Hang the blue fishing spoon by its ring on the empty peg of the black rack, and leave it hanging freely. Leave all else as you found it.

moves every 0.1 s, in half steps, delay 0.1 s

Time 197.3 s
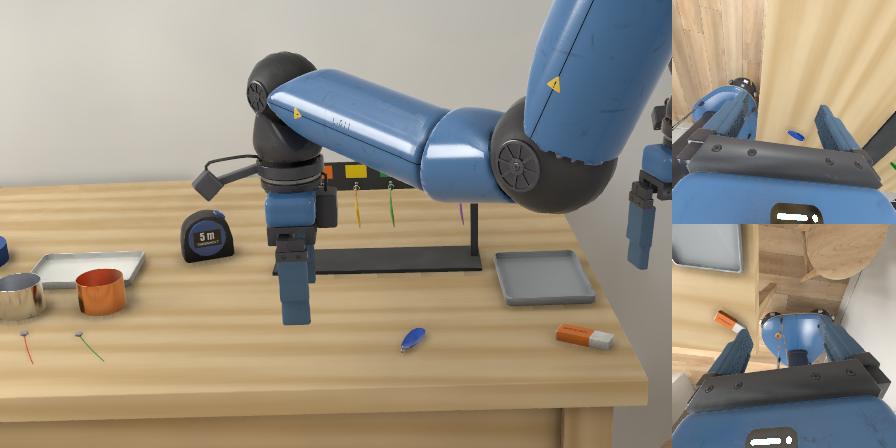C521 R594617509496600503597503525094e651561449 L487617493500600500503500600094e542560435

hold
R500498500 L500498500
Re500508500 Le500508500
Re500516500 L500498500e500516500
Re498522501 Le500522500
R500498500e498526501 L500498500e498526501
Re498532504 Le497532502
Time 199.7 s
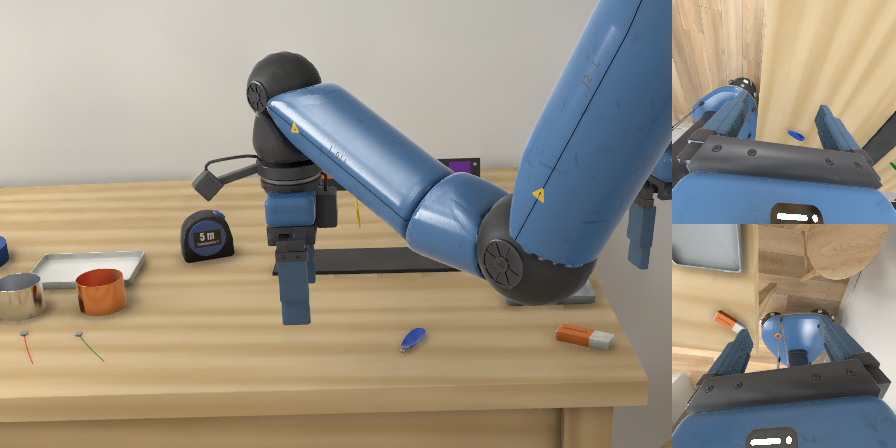C521 R594617509496600503597503525094e648582452 L487617493500600500503500600094e540581437

L519498508507486500500
L520498509509480499500
L523498512512476500500
L526498512513472499500
L528498511514470496500
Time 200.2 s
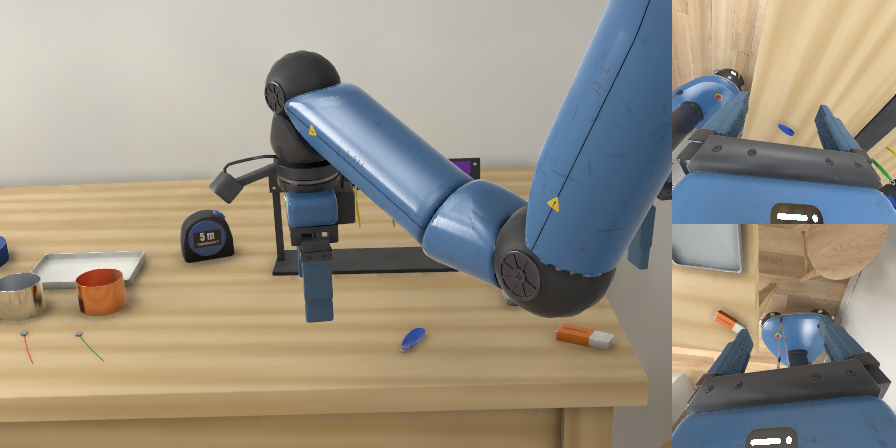C521 R594617509496600503597503525094e648582452 L492616496499600509485491598094e544584434

L529498513513470495500
L532500514512470493500
L532500514512472493500
L531502512511472491500
L532500514510470489500
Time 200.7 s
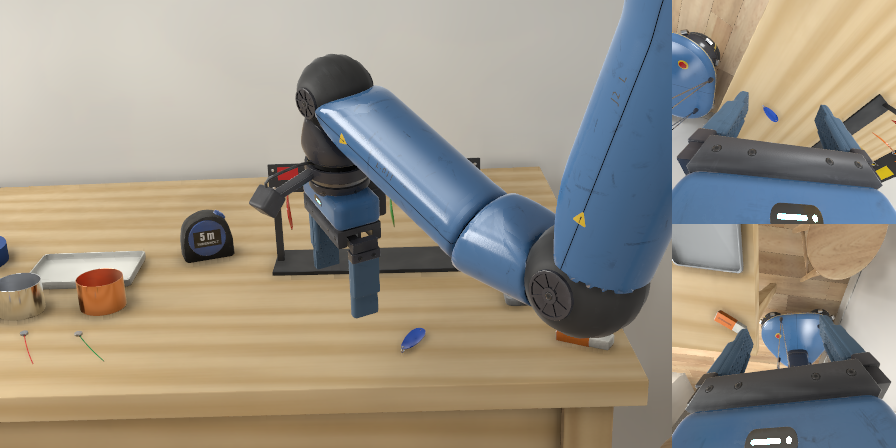C521 R594617509496600503597503525094e648582452 L501616500500598521457481588094e549586430

L531504512509470488500
L529504513509472488500
L528506511508472486500
L525508511507472484500
L522510510504472484500
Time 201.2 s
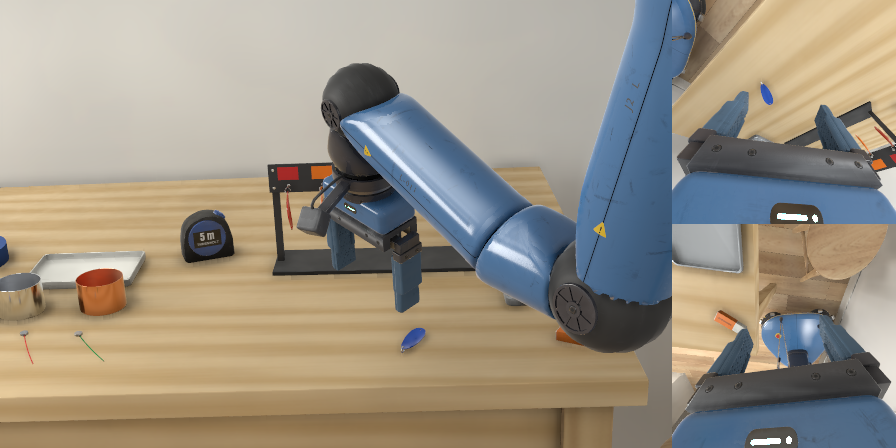C521 R594617509496600503597503525094e648582452 L509617503505596529432482571094e553587426

L521512508502472485500
L519512508502474485500
L515512505502476485500
L512512504501478486500
L512514504497482488500
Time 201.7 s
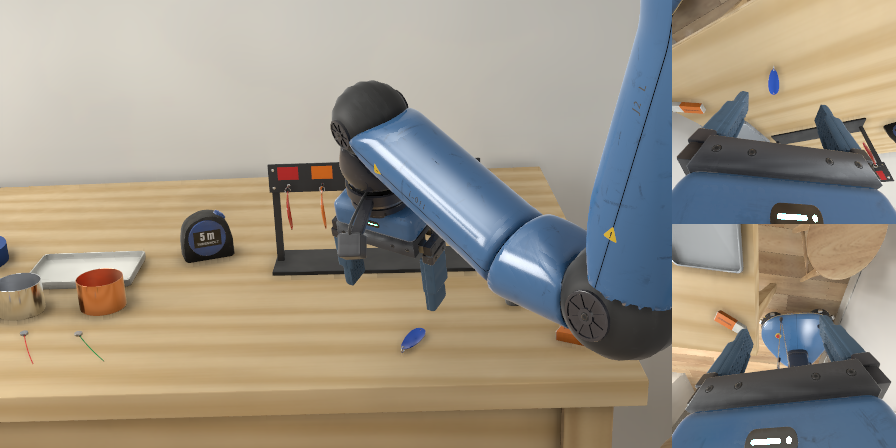C521 R594617509496600503597503525094e648582452 L514621505511594533414492550094e554588425

L509518504497490490500
L507522503496498493500
L503516501495500496500
L502506499
hold
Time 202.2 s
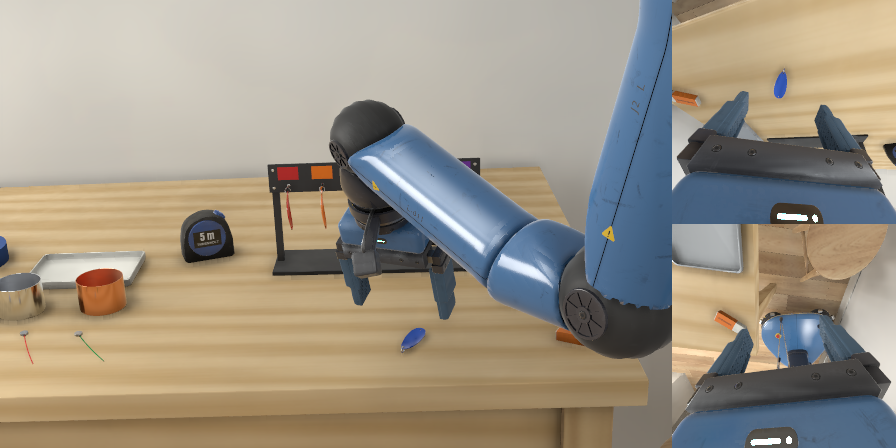C521 R594617509496600503597503525094e648582452 L516625506515594531411500545094e554587426

hold
hold
hold
hold
L506510506500502500460
L514520512500502500460
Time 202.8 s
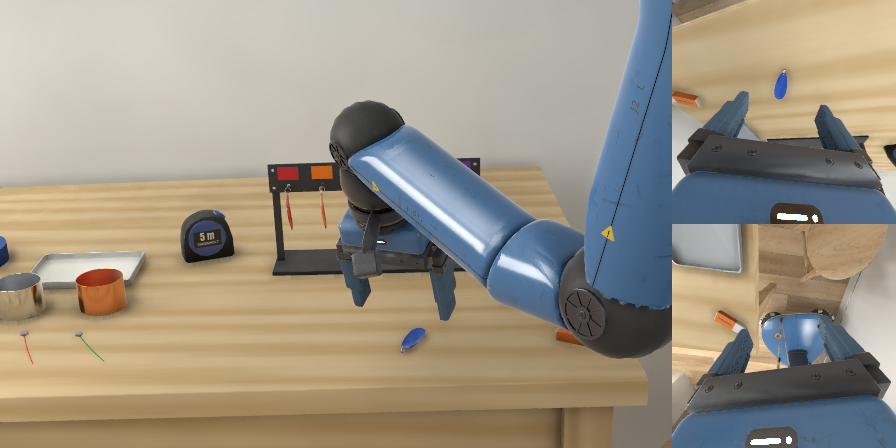C521 R594617509496600503597503525094e648582452 L516626506516594530411500545094e554587426

L515528514500502500460
L513532511500502500460
L510530508500500500469
L506526506
L504520502
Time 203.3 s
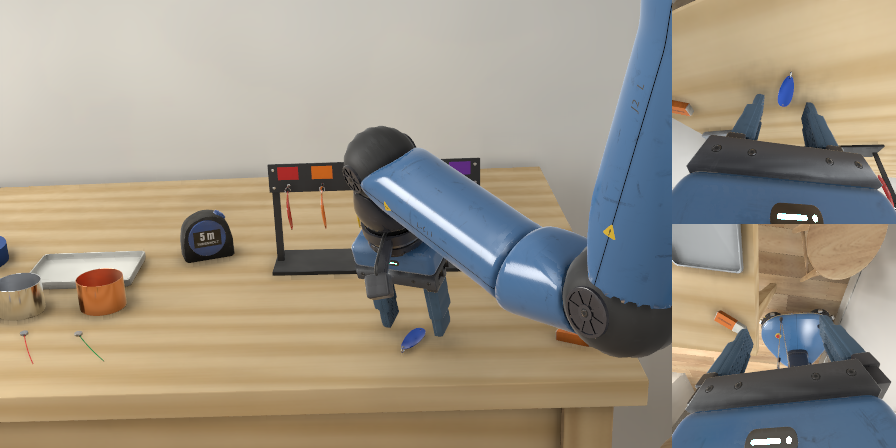C521 R594617509496600503597503525094e648582452 L519635509516594530411500546040e555588426

L503512501
L500506500
hold
hold
hold
L500502500500500500460
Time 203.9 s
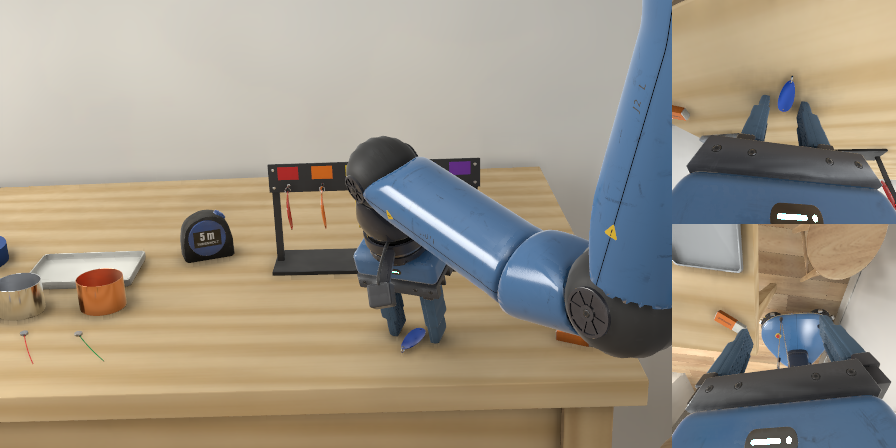C521 R594617509496600503597503525094e648582452 L520636509516594530411500546040e555588426

L500500500
L500498500
hold
hold
hold
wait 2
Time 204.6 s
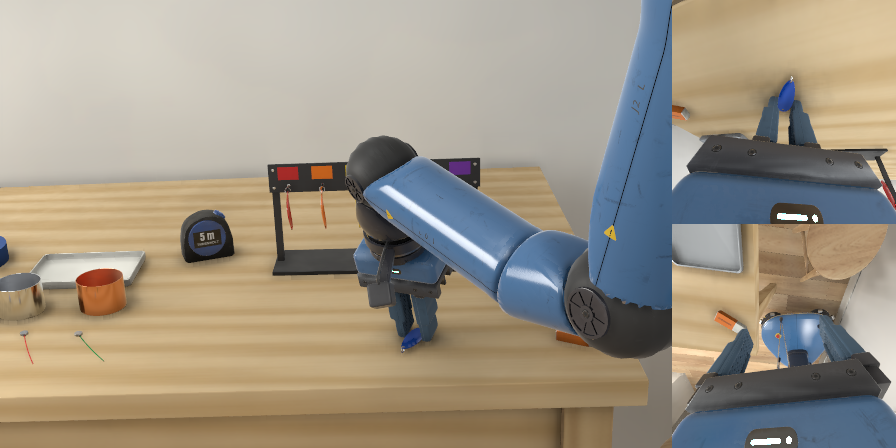C521 R594617509496600503597503525094e648582452 L520636509516594530411500546019e555588426

L500482500
L499462503500498500500
L499442505500486500500
L498430508502474499500
L498434513503464498500
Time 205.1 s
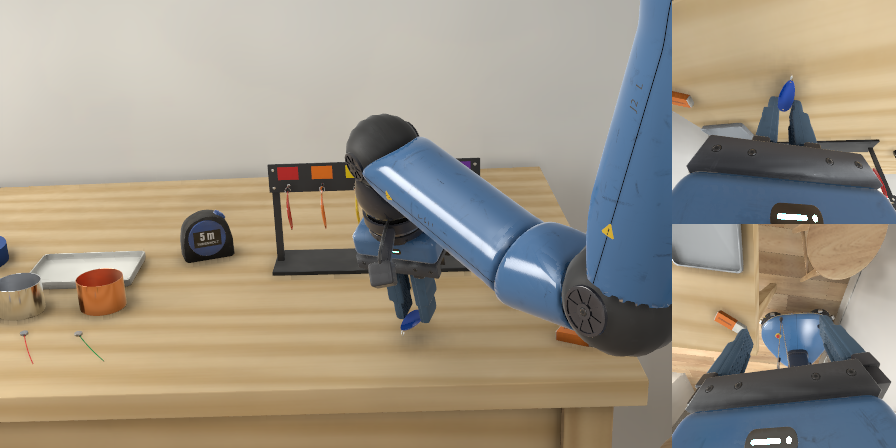C521 R594617509496600503597503525094e648582452 L519628510514594531409500542019e555587427

L498442515505456497500
L497448518506452499500
L496456521504450500500
L496460524504450500500
L495464526507452500500
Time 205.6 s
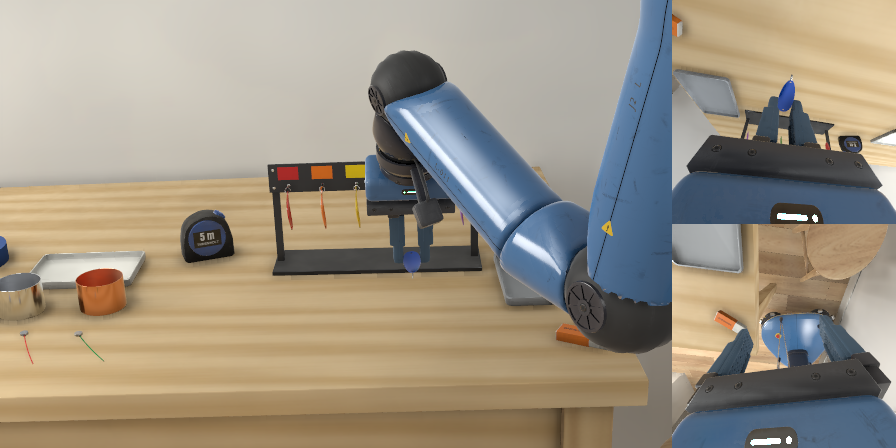C521 R594617509496600503597503525094e648582452 L518611515498592539400500496019e556587429

L494470529505452501500
L494472529505452501500
L495478531507452503500
L495482531507452503500
L495484531505450504500
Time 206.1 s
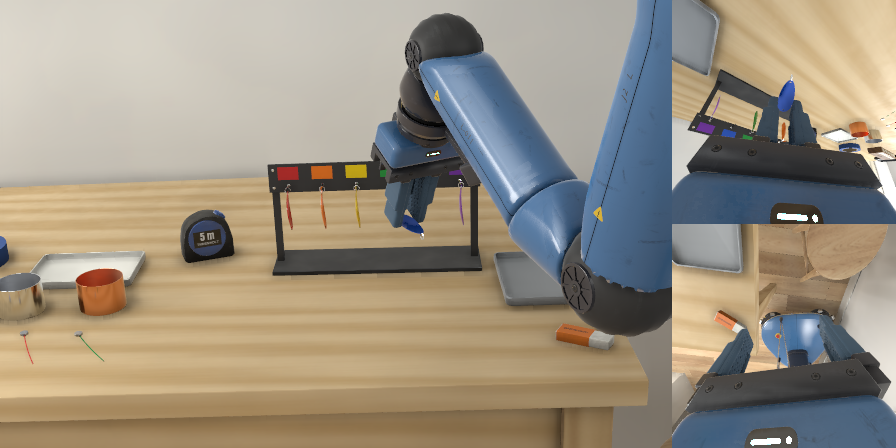C521 R594617509496600503597503525094e648582452 L517604524478590539413500451019e556586435

L496488533505450504500
L497490534505452504500
L496492533504452502500
L496496533502452503500
L496498533502452503500
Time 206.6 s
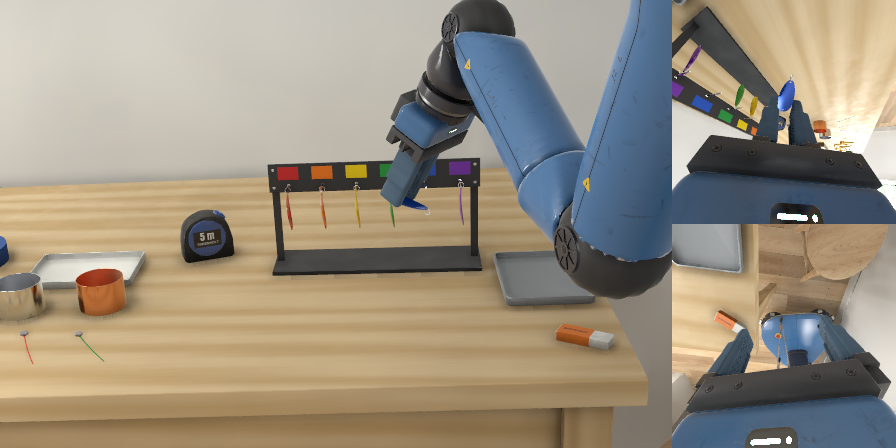C521 R594617509496600503597503525094e648582452 L516601533459587527445500416019e557581448

L498500532501450502500
L501502532500450500500
L500502531500454500500
L500502528502458499500
L502504527502466499500
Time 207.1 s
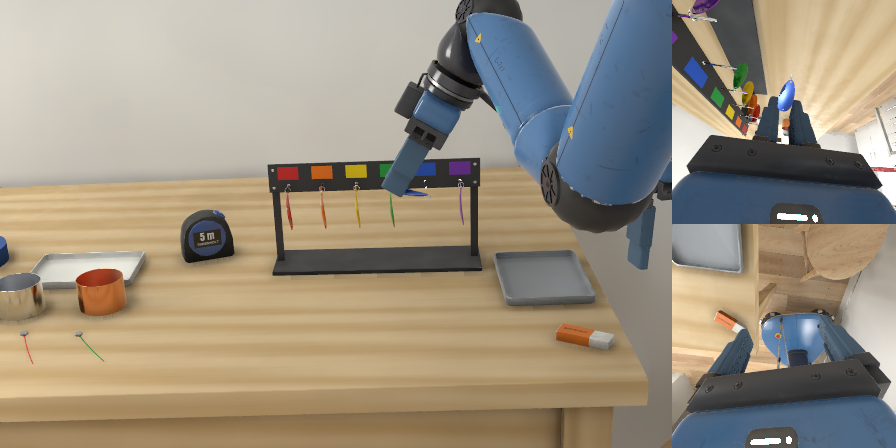C521 R594617509496600503597503525094e648582452 L515602542450586505489500401019e557571464

L503504528500472500500
L503504528500484500500
L502504527502494499500
L502504515
L500500504
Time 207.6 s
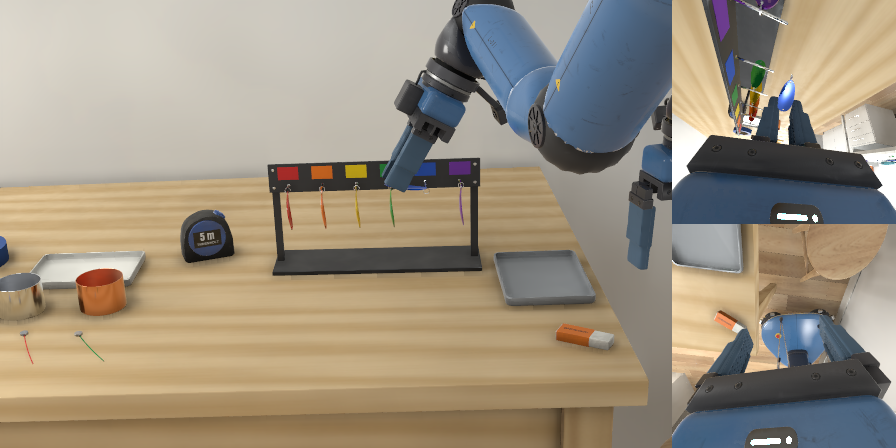C521 R594617509496600503597503525094e648582452 L516603549450587497507500400019e557563473

hold
hold
hold
hold
hold
L501500506500500500509
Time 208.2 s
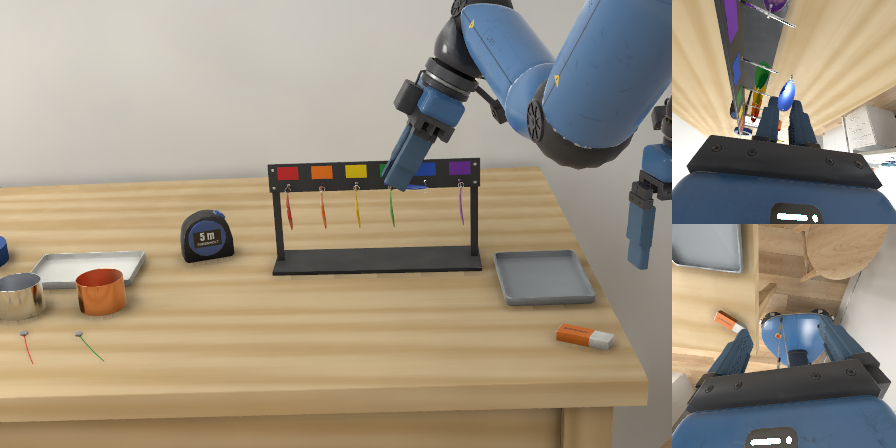C521 R594617509496600503597503525094e648582452 L516603549450587497507500400019e556564473

L503500512
L503500512
L502500511
L501500509
L502500508
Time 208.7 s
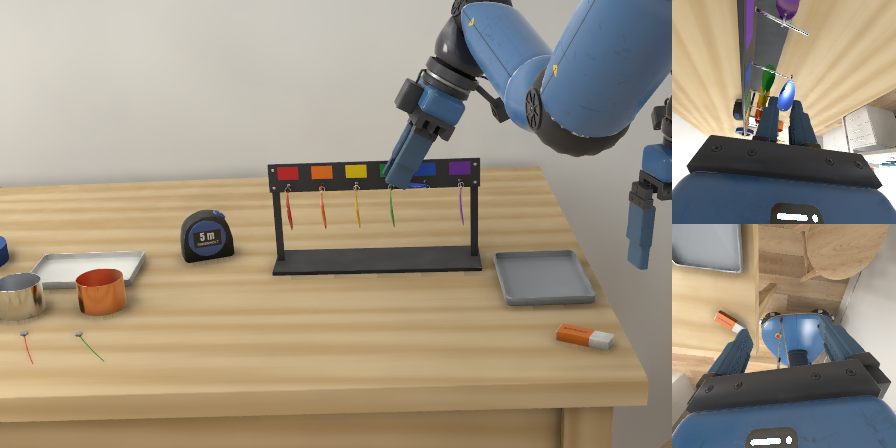C521 R594617509496600503597503525094e648582452 L516603552450587497507500400019e557561475

L501500506500500500509
L500500507
L500500507
L501498506500498500500
L501498502500490500500
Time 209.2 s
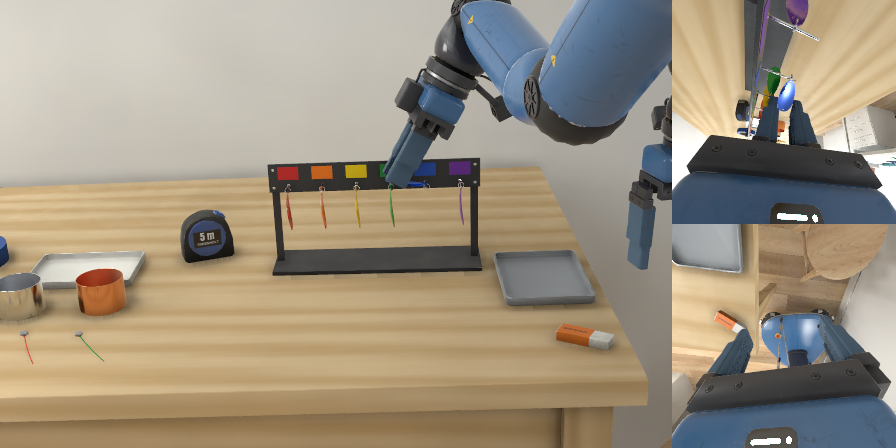C521 R594617509496600503597503525094e648582452 L516604555450587496508500400019e556558478

L502500496500480500500
L502500492500472500500
L503498489500468500500
L502498487500466500500
L502500487500464500500
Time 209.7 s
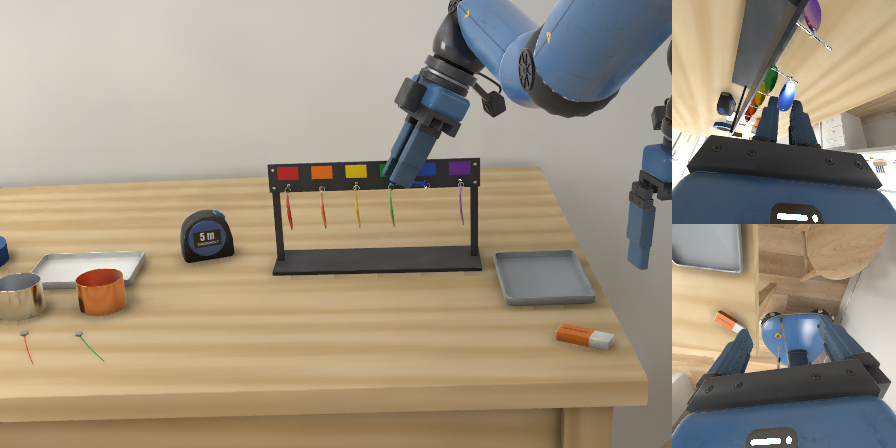C521 R594617509496600503597503525094e648582452 L517604552453586483533500406019e556552483

L503500489500464500500
L504500488499466498500
L505500490501466497500
L505502490504466495500
L507506491508468490500
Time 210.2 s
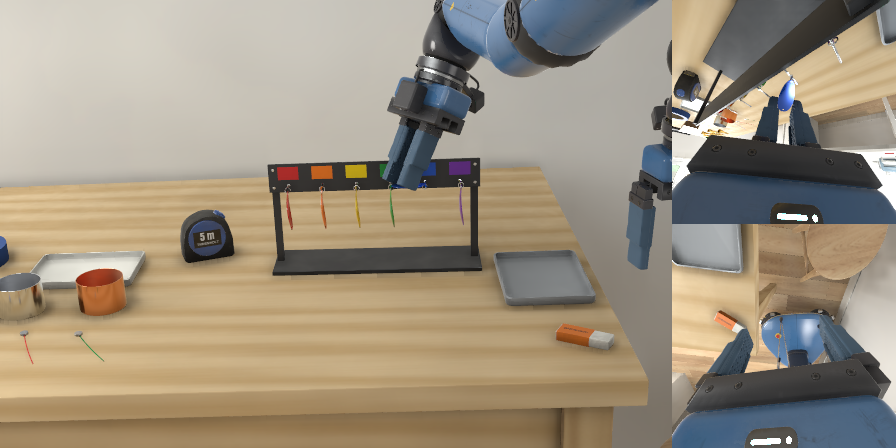C521 R594617509496600503597503525094e648582452 L518604550461587470560500420019e554543489

L505510492511472484500
L505510492516476481500
L505512492519476481500
L506514494520478483500
L509512495520478483500
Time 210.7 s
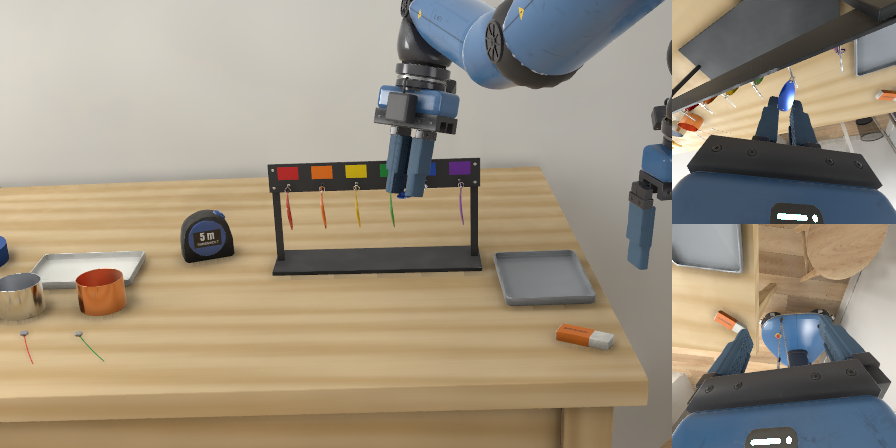C521 R594617509496600503597503525094e648582452 L519607548484596478580499440019e548549483

L508512498522482482500
L507514500525486480500
L505514501528492481500
L504512502528496481500
L505512504530498480500
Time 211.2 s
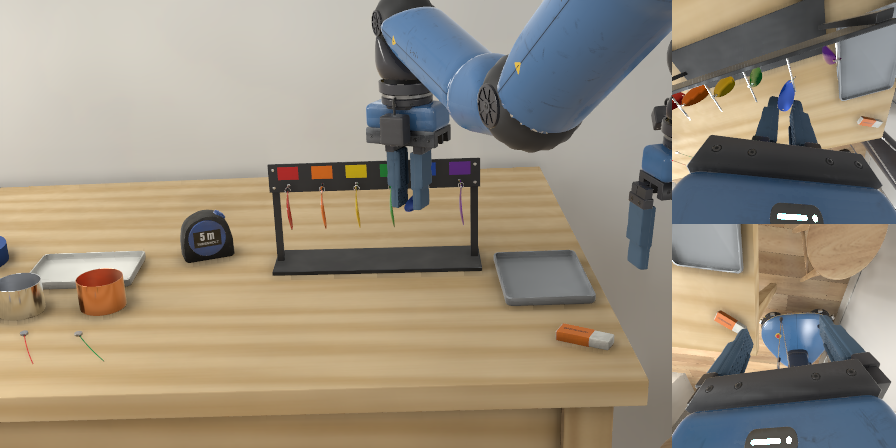C521 R594617509496600503597503525094e648582452 L521611548504600501586497449019e545561472

L505512504531500482500
L504512507531502482500
L504512507529500483500
L504510507527500484500
L504508507526500485500
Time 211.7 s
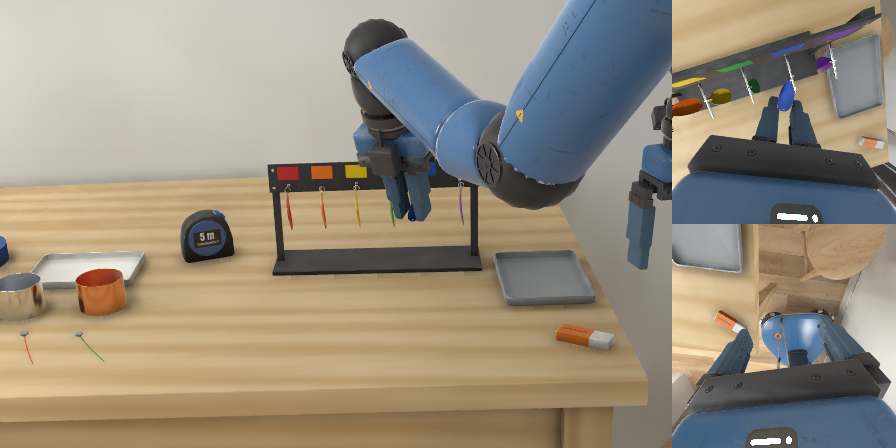C521 R594617509496600503597503525094e648582452 L522614550521593529585497448019e543570461

L503504505519500489500
L502502503514500492500
L501502502
hold
hold
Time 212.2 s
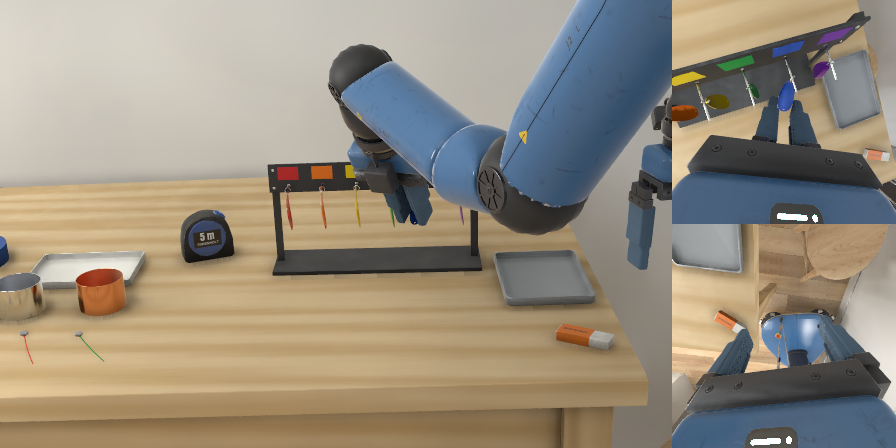C521 R594617509496600503597503525094e648582452 L523615551527588539585497448019e542573457

hold
hold
hold
hold
L502500499500500500510
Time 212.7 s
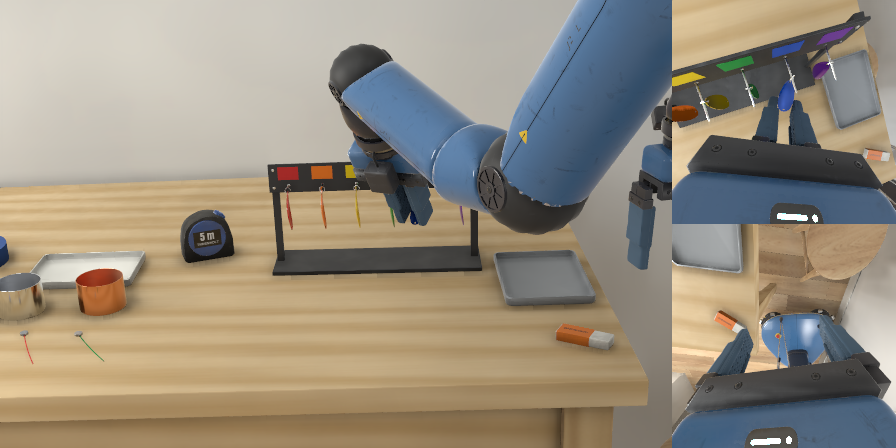C521 R594617509496600503597503525094e648582452 L523615551527588539585497448019e542573457

L502500499500500500508
hold
L500498500
hold
hold
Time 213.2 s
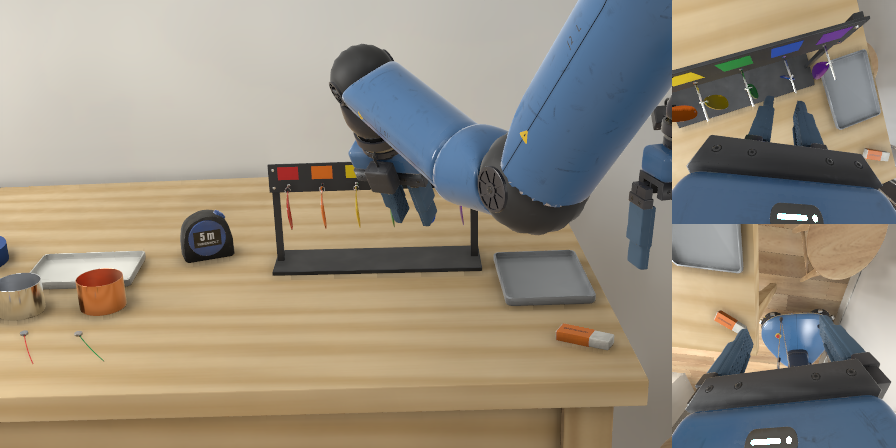C521 R594617509496600503597503525094e648582452 L523615551527588538585497448027e543573457

hold
hold
hold
L498500497
L496500493
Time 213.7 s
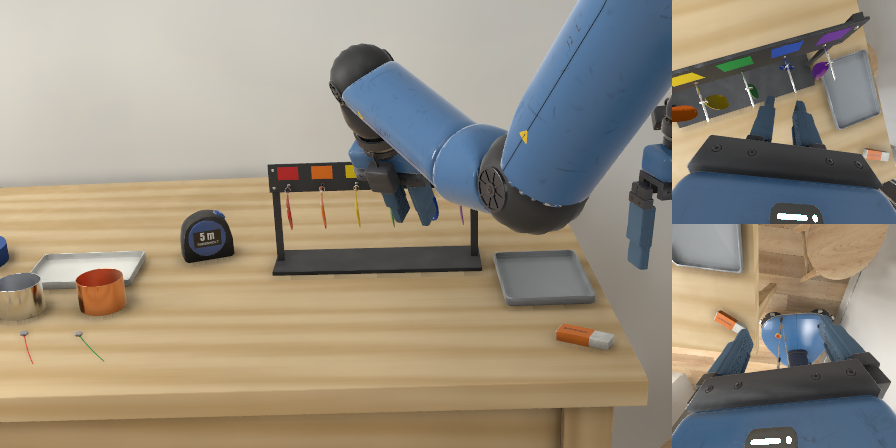C521 R594617509496600503597503525094e648582452 L523615550527588538585497448027e543573457

L495498487
L490494480
L483486468
L478478455
L475468447
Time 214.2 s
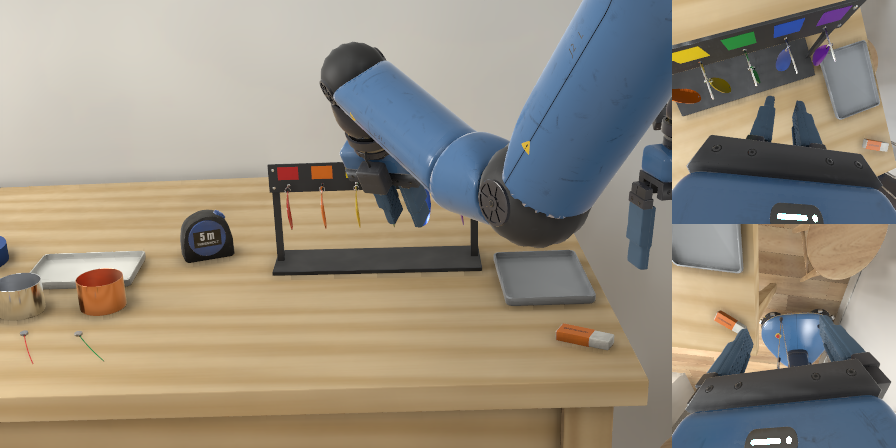C521 R594617509496600502597503525094e648582452 L519612543527588539585497448027e542576452

L477462446
L480458451
L484460458
L489466469
L492476479
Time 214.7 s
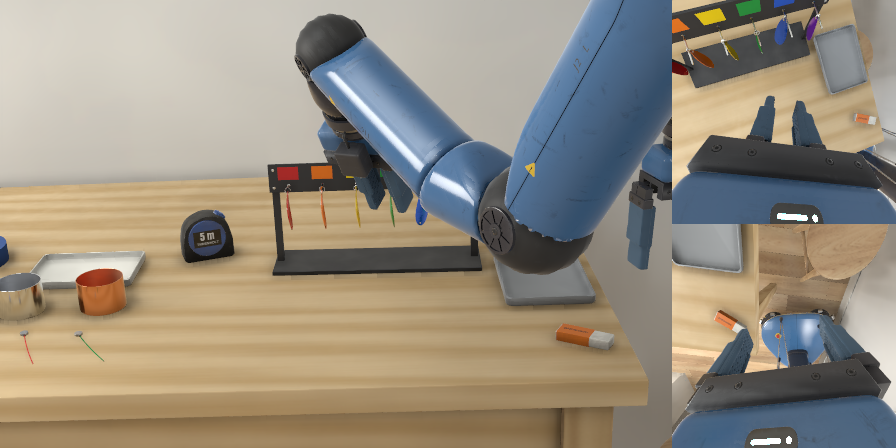C521 R594617509496600503597503525094e648582452 L514602531527588539585497448027e541578446

L496488489
hold
hold
hold
hold
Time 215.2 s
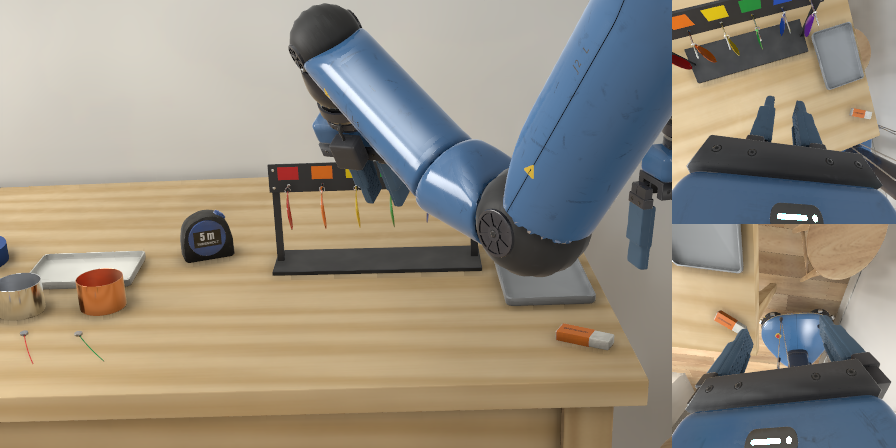C521 R594617509496600503597503525094e648582452 L513601529527588539585497448027e540578446

hold
hold
hold
hold
L500498500500500500540
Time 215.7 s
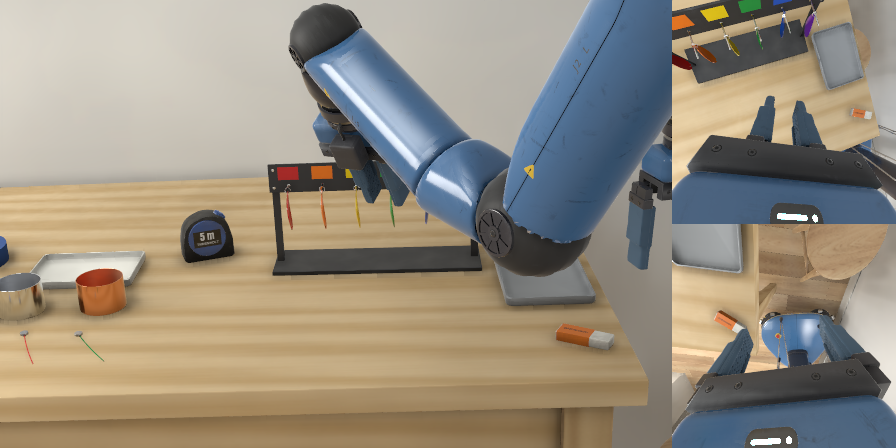C521 R594617509496600503597503525094e648582452 L513601529527588538585497448027e540578446

L500498500500500500540
L500500500500500500540
L500500500500500500540
L502500499500500500540
L502500499500500500540
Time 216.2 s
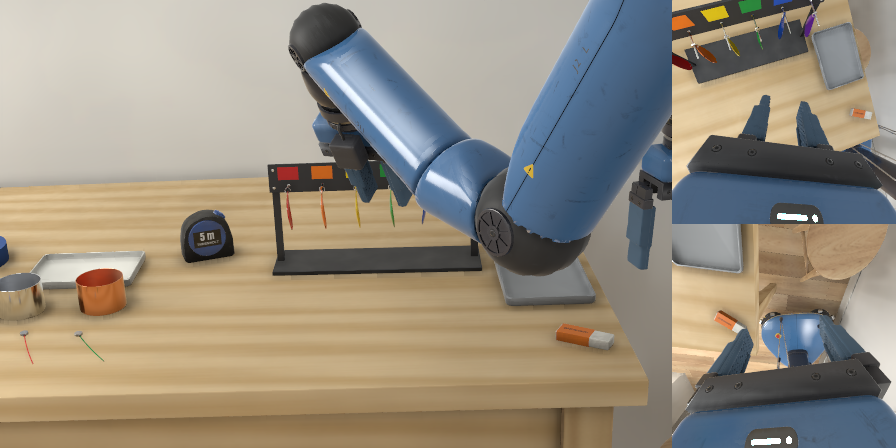C521 R594617509496600503597503525094e648582452 L513601529527588538585497448053e540578446

L500500500500500500540
L500498500500500500527
hold
hold
hold
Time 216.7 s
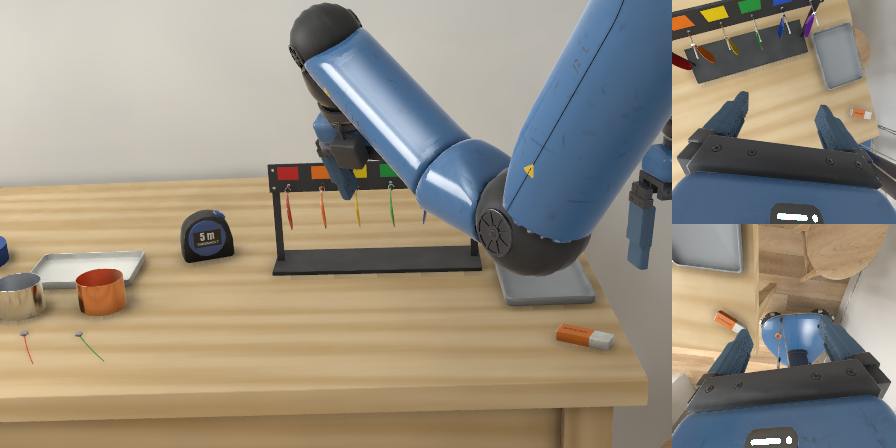C521 R594617509496600503597503525094e648582452 L513600529527588538585497448094e540578446

hold
hold
hold
hold
hold
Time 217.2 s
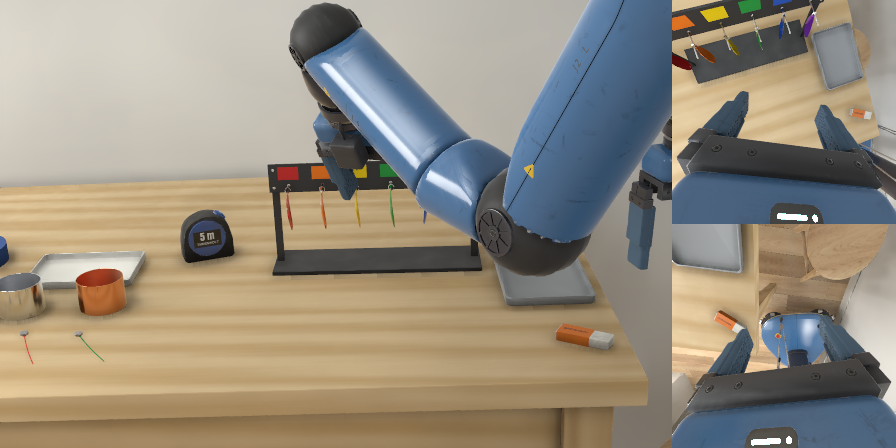C521 R594617509496600503597503525094e648582452 L513600529527588538585497448094e540578446

hold
hold
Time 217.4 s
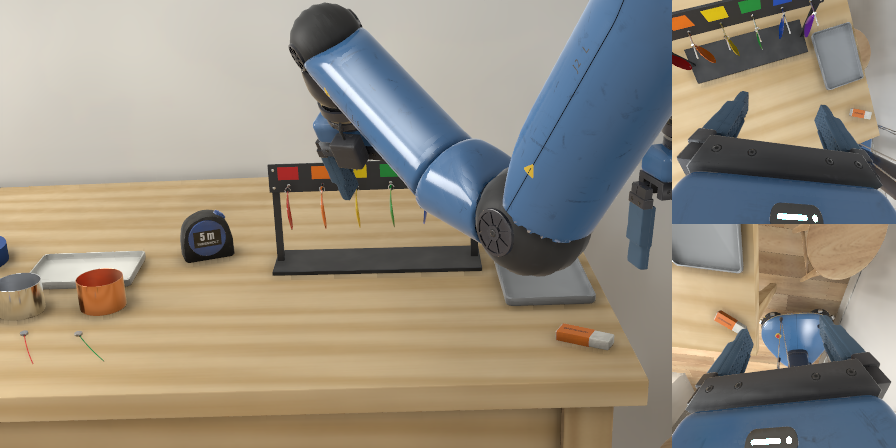C521 R594617509496600503597503525094e648582452 L513600529527588538585497448094e540578446

hold
hold
hold
hold
hold
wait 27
done
